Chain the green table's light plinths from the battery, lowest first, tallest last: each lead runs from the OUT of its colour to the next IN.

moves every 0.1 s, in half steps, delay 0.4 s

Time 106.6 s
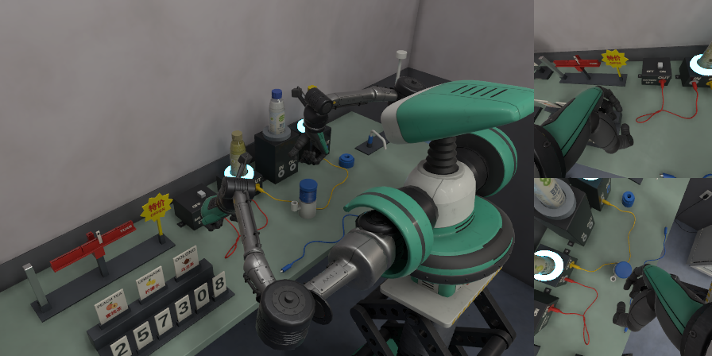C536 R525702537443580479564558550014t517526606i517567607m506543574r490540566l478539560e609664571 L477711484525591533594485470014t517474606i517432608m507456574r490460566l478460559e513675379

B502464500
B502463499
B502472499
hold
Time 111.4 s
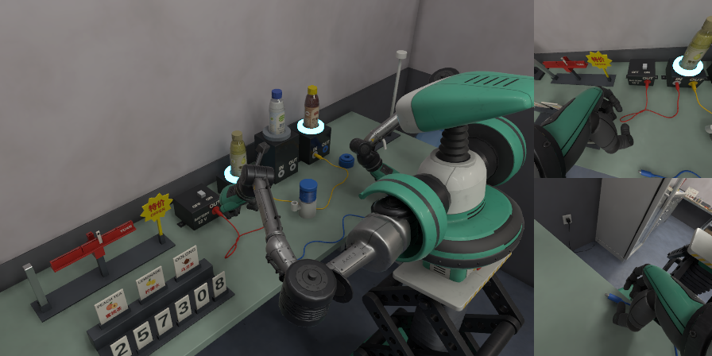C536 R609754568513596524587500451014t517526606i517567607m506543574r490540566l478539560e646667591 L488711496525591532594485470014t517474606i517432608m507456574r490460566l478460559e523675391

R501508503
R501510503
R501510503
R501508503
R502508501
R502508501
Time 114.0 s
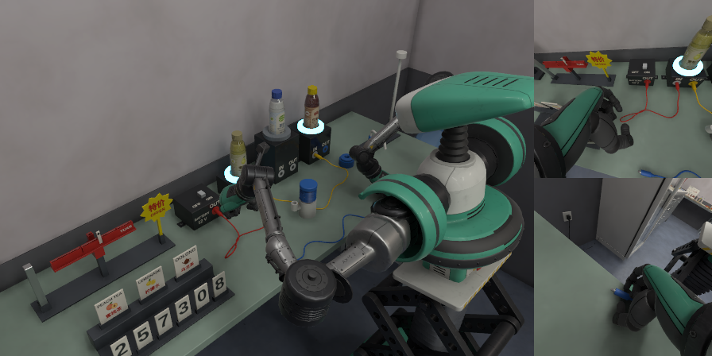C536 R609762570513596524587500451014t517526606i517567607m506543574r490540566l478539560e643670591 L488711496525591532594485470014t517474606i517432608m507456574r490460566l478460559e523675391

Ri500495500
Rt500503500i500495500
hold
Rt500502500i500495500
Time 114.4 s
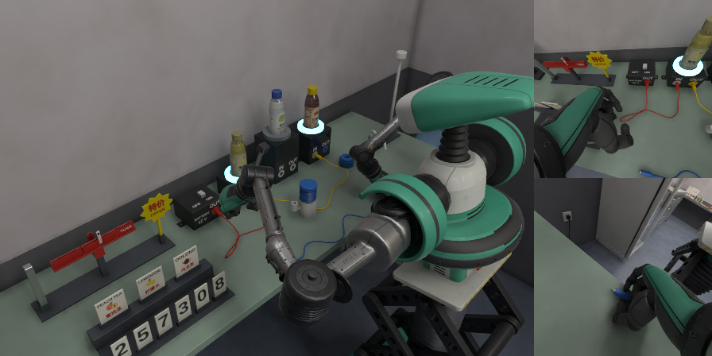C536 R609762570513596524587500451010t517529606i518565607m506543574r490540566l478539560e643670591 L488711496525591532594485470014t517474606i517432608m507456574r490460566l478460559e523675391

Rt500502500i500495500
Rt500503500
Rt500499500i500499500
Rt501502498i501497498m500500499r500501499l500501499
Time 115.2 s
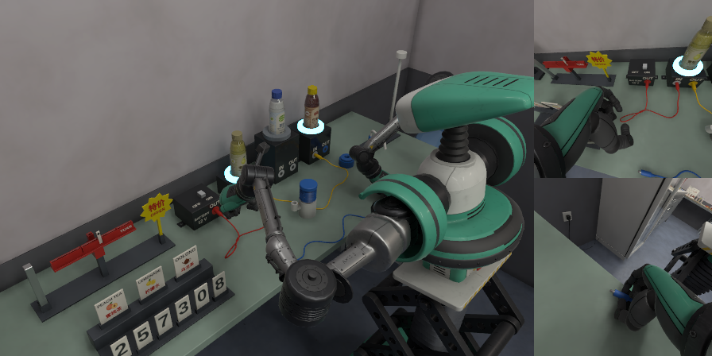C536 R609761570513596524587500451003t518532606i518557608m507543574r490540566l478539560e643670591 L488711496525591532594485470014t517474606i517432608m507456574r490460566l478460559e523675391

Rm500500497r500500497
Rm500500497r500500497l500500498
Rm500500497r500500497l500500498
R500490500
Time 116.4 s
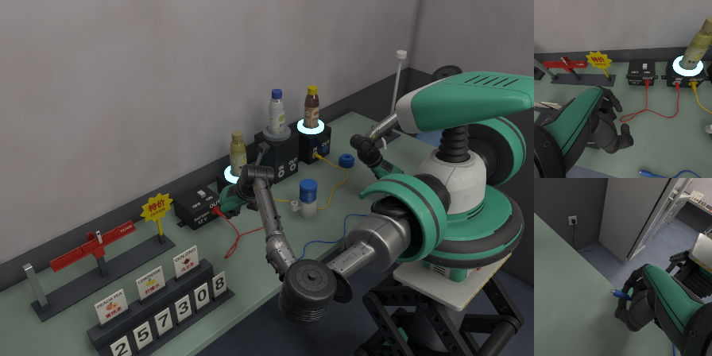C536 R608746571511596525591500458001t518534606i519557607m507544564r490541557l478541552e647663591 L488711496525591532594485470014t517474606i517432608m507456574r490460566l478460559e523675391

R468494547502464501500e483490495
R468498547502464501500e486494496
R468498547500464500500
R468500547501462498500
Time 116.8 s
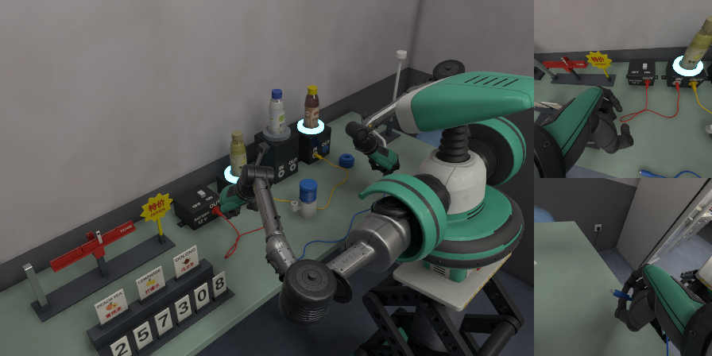C536 R601740581505596527599500483001t518534606i519557607m507545563r490542556l478542551e645659589 L488711496525591532594485470014t517474606i517432608m507456574r490460566l478460559e523675391

R467500549502462501500
R467500549502464501500
R467498549502464501500
R468498547502464501500
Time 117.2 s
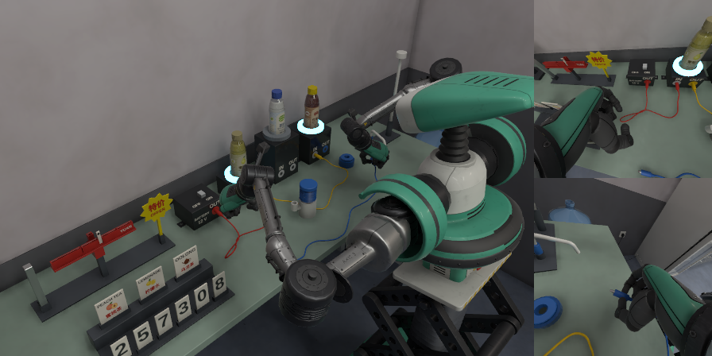C536 R594739591498596527599499510001t518534606i519557607m507545563r490542556l478542551e642658589 L488711496525591532594485470014t517474606i517432608m507456574r490460566l478460559e523675391

R470498546502464501500
R470500546500462500500
R471502544500464500500
R473506539502466501500
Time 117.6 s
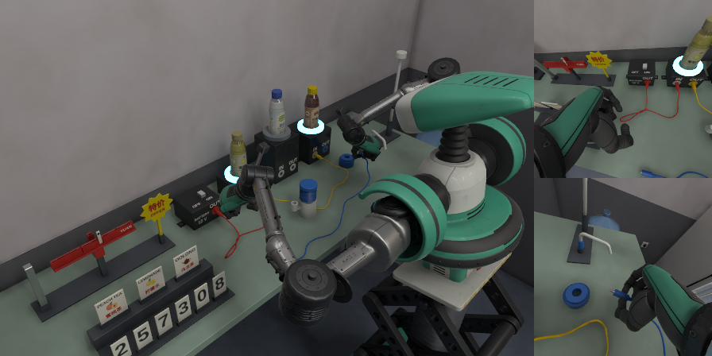C536 R586739601490596526593500536001t518534606i519557607m507545563r490542556l478542551e641657589 L488711496525591532594485470014t517474606i517432608m507456574r490460566l478460559e523675391

R481512529502468501500e515512506
R490512520500474500500e518516508
R496506509500486500500e513512505
hold
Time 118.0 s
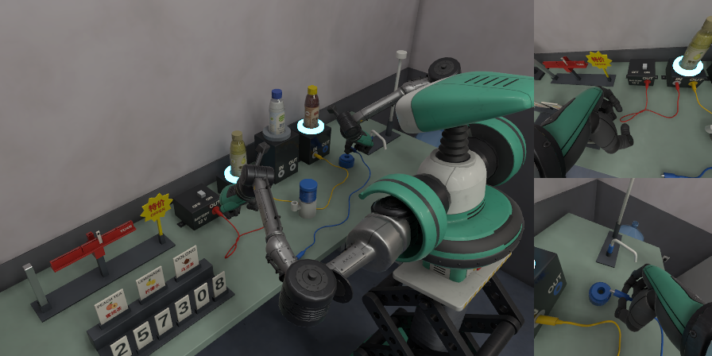C536 R579740611484596522580499560001t518534606i519557607m507545563r490542556l478542551e642658589 L488711496525591532594485470014t517474606i517432608m507456574r490460566l478460559e523675391

hold
hold
hold
R492508510
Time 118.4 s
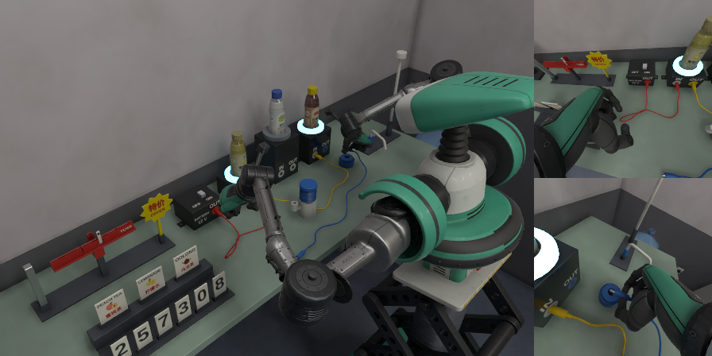C536 R578742613482596520572499569001t518534606i519557607m507545563r490542556l478542551e644660590 L488711496525591532594485470014t517474606i517432608m507456574r490460566l478460559e523675391

R483516519
R479518524e484520502
R479518524e485534505
R479520524
R481518525
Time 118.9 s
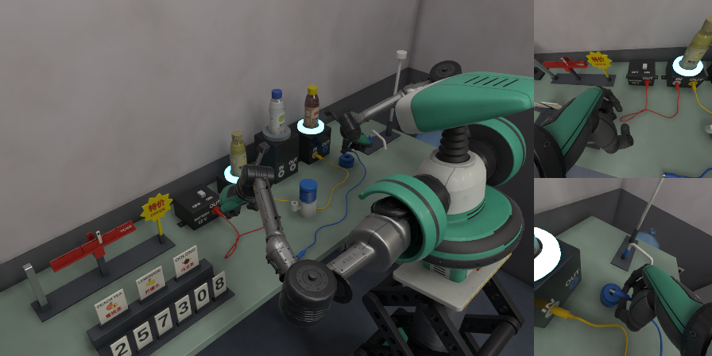C536 R576743615482596520572499569001t518534606i519557607m507545563r490542556l478542551e643661590 L488711496525591532594485470014t517474606i517432608m507456574r490460566l478460559e523675391

R483516519
R485512515
R492508510
hold
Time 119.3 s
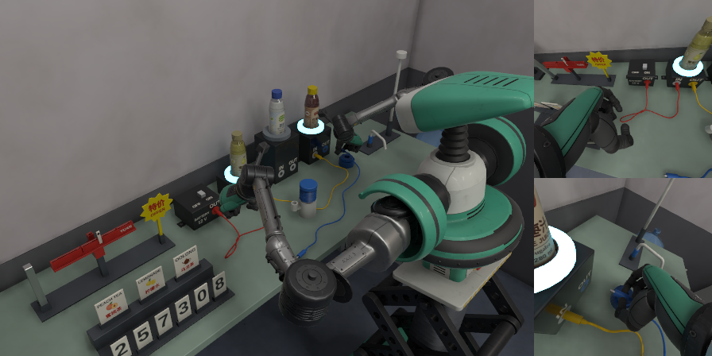C536 R571748620482596520573499569001t518534606i519557607m507545563r490542556l478542551e639667590 L488711496525591532594485470014t517474606i517432608m507456574r490460566l478460559e523675391

hold
hold
hold
R492506508
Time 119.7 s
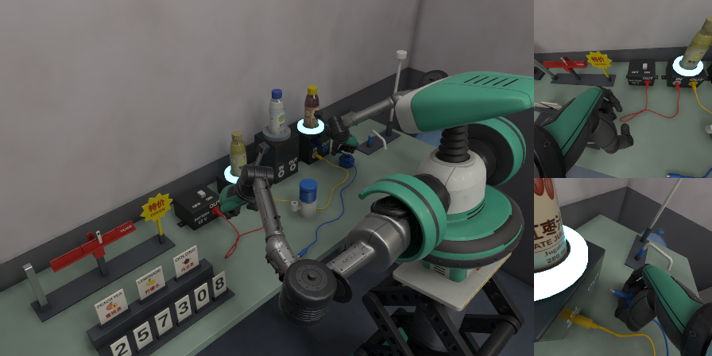C536 R569750622482596520572499569001t518534606i519557607m507545563r490542556l478542551e636668590 L488711496525591532594485470014t517474606i517432608m507456574r490460566l478460559e523675391

R485514515498500499500
R483518519
R484516517498500499500
R488510512
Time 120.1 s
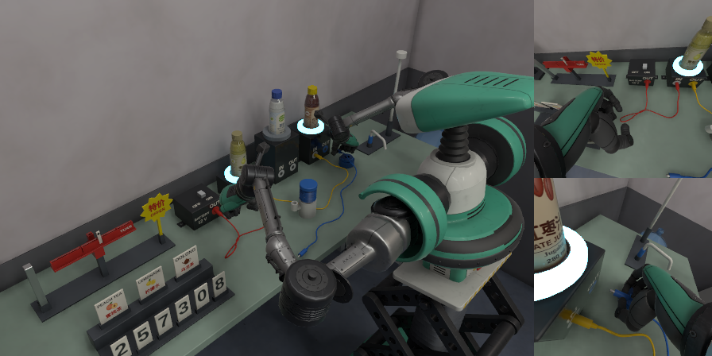C536 R569750623482596520572499569001t518534606i519557607m507545563r490542556l478542551e636668590 L488711496525591532594485470014t517474606i517432608m507456574r490460566l478460559e523675391

R492506508
R492502508
R492500510
R492500510
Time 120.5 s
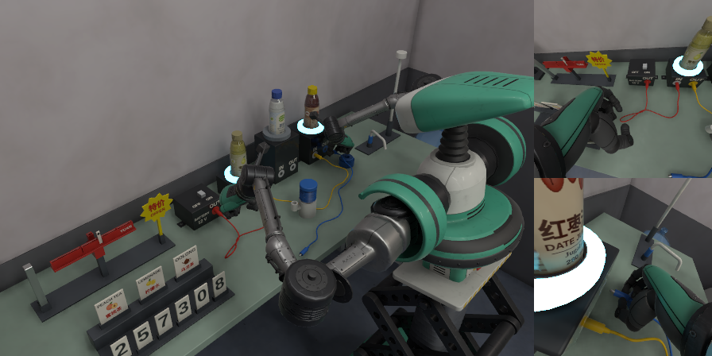C536 R565754626482597519573500569001t518534606i519557607m507545563r490542556l478542551e632671589 L488711496525591532594485470014t517474606i517432608m507456574r490460566l478460559e523675391

R492500508
R495500507
R495498507
R496498505500500500500
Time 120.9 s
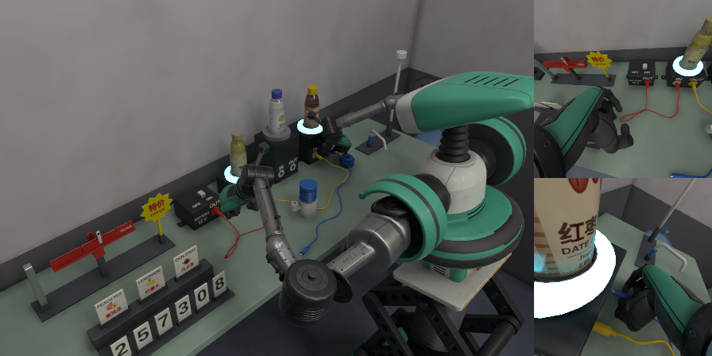C536 R564754628482597519573500569001t518534606i519557607m507545563r490542556l478542551e630672588 L488711496525591532594485470014t517474606i517432608m507456574r490460566l478460559e523675391

hold
hold
hold
hold
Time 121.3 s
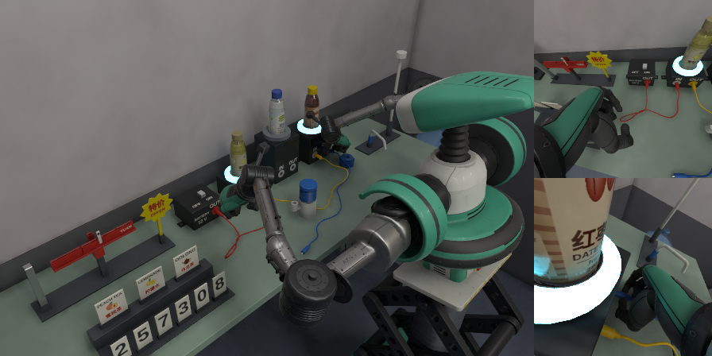C536 R563754629482597519573500569001t517535605i519557607m507545563r490542556l478542551e629673588 L488711495525591533594485470014t517474606i517432608m507456574r490460566l478460559e523675391

R495500502t503513493i503486492m500499501r500501501
Rt504523485i505478484m500499502r500500501l501499501
R492500503t505527481i506474479m500500501
R489498506m500501500r500500499l501500500
R489498506t506527481i507473479m500501499r500501499l500501499
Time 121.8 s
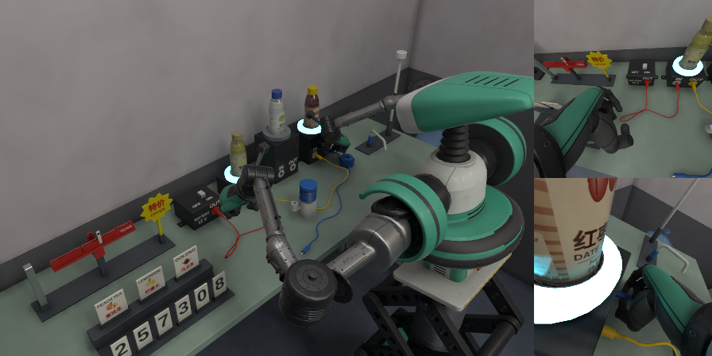C536 R563754629482597519573500569001t517535605i519557607m507545563r490542556l478542551e629673588 L488711496525591532594485470014t517474606i517432608m507456574r490460566l478460559e523675391

R488498508i507473478m500500499
R487498510r500501499
R485498511
R482498512
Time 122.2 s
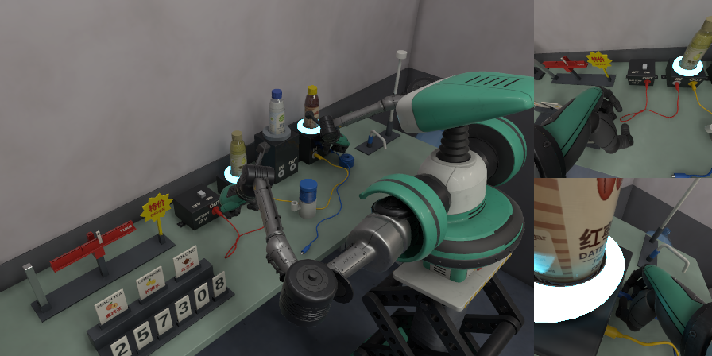C536 R562754629483597519573500569000t516536605i519557607m507545564r490542557l479541552e628673588 L488711495525591533594485470014t517474606i517432608m507456574r490460566l478460559e523675391

R484498513
Rt505526480
R487496510
hold
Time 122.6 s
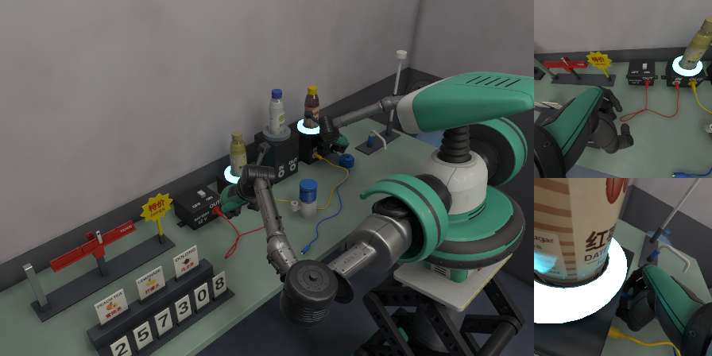C536 R561754630483597519573500569000t517537605i518557607m507545563r490543556l478542551e627674587 L488711495525591533594485470014t517474606i517432608m507456574r490460566l478460559e523675391

hold
R492496503
R496496500
R499496497
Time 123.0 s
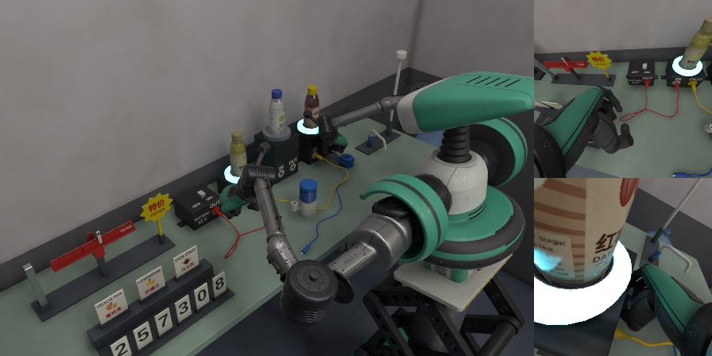C536 R561754630483597519573500568000t515537605i518557608m507545563r490543556l478542551e626674587 L488711495525591533594485470014t517474606i517432608m507456574r490460566l478460559e523675391

R500496496
R500496496
hold
hold
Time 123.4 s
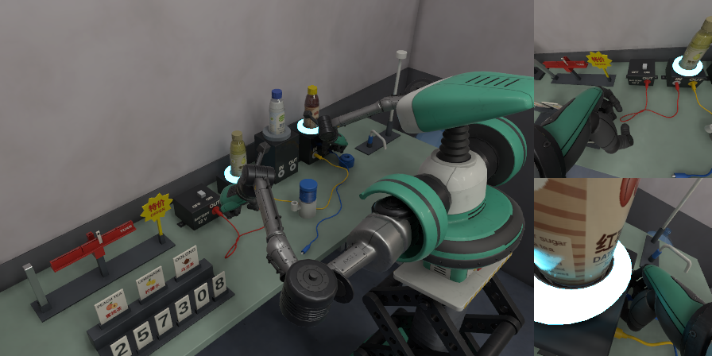C536 R561754630482597519573500568000t516537605i518557608m507545563r490543556l478542551e627674587 L488711496525591532594485470014t517474606i517432608m507456574r490460566l478460559e523675391

Rt502515491i503484490
R497496497t499500500i500499500
Rt500499500i500501500
R500494496t500498500i499501500
R511474485i500501499
R525450471t500497500i500501499
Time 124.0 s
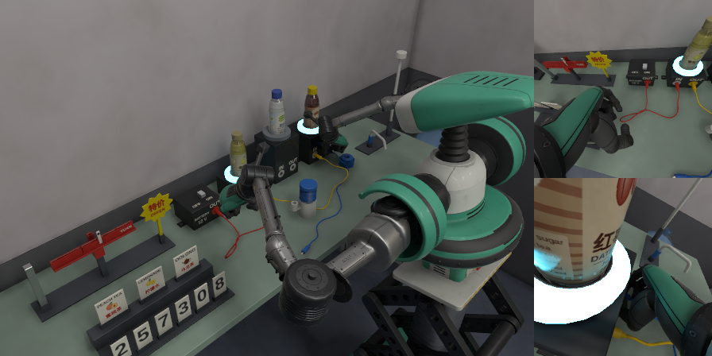C536 R561754630482597519573500569000t516537605i519557608m507545563r490543556l478542551e627674587 L488711496525591532594485470014t517474606i517432608m507456574r490460566l478460559e523675391

R541438452t500492502i499507499m500499504r500498503l500498502
R549438438500498500500t501492501m500498507r500499503l500499502
R537430431498490499500m500498507r500498506l501498506
R516422431498482499500m500500506r500500504l500500504e542450498 Le500502500
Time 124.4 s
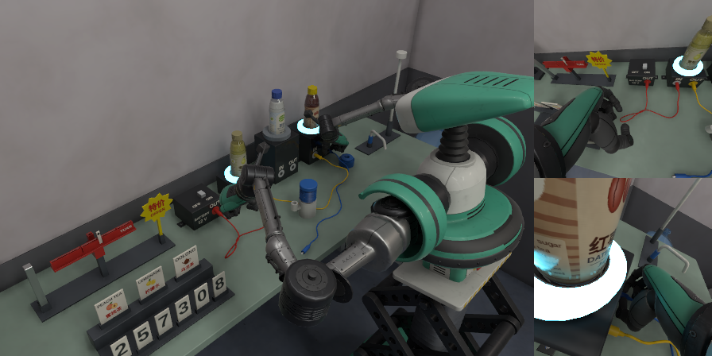C536 R562751628482597519572500569003t516535605i518560608m507545563r490543556l478542551e631670588 L488711496525591532594485470014t517474606i517432608m507456574r490460566l478460559e523675391

R496416431498476499500m500501504r500499503l500499502
R482416430500472500500m500501503r500500502l500500502
R476428423500468500500r500500502
R472444415499464502500r500500502
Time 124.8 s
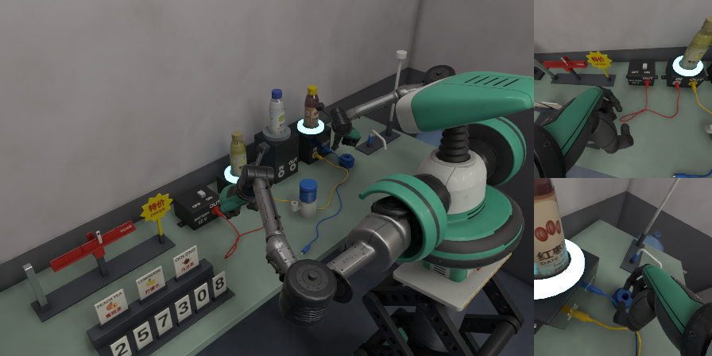C536 R571736615481597518569500573013t517527606i517567608m507543570r490541561l478540555e643660589 L488711496525591532594485470014t517474606i517432608m507456574r490460566l478460559e523675391

R469462412499462502500r500500502l500500501
R468476411499462502500
R468488411499462502500r500499501l501500501
R467496408497460501500r500499501e477482488
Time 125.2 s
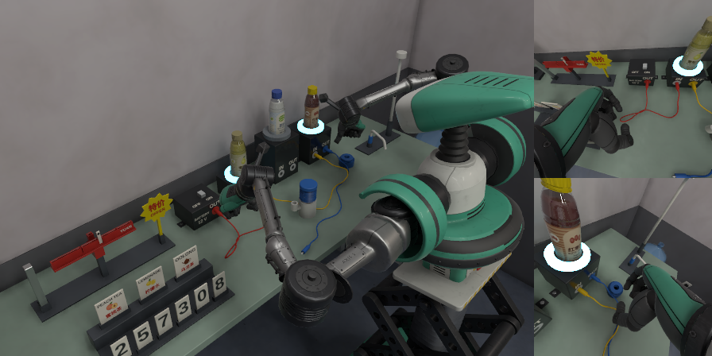C536 R567720599477596514551500586014t517527606i517568608m507544574r490541564l478540558e645652587 L488711496525591532594485470014t517474606i517432608m507456574r490460566l478460559e523675391

R467500408497460501500e469488487
R468498409499462502500l500499501e469488487
R468500409499462502500e468492489
R467498408499462502500
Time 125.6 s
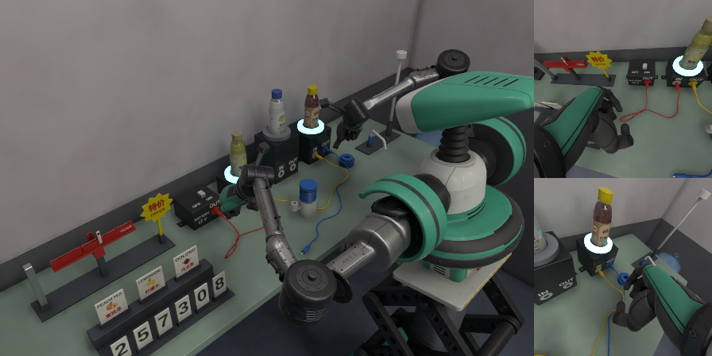C536 R560716579473596506525501597014t517527606i517568608m507544574r490540566l479540559e641649585 L488711496525591532594485470014t517474606i517432608m507456574r490460566l478460559e523675391

R467500408499462502500
R468500411499462502500
R468500411499460502500
R468498409498460504500
